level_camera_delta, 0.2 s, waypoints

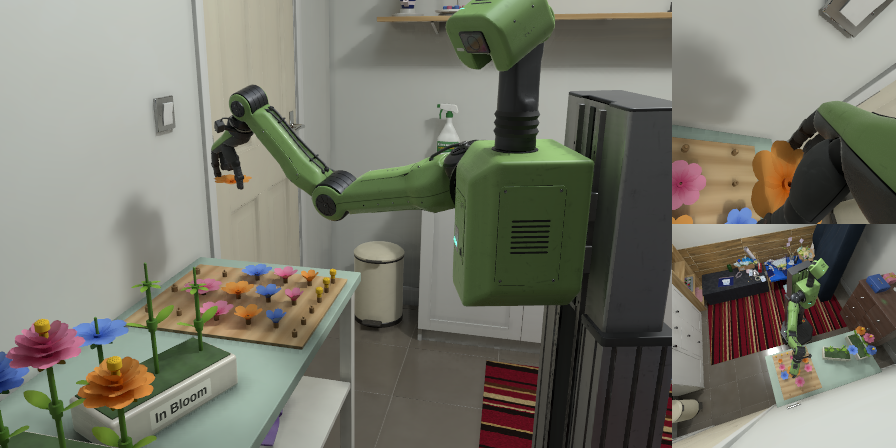R -264 345 1445, 6 100 6, -67 0 74, 51, tips 15 1 125, 15 91 125, 6 44 72, -10 40 65. Base. Camera 643, 0 30 95, 100 1 0

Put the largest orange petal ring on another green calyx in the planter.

R505499504500500500484t501506500i500495501m500500498r500500497 B460498566
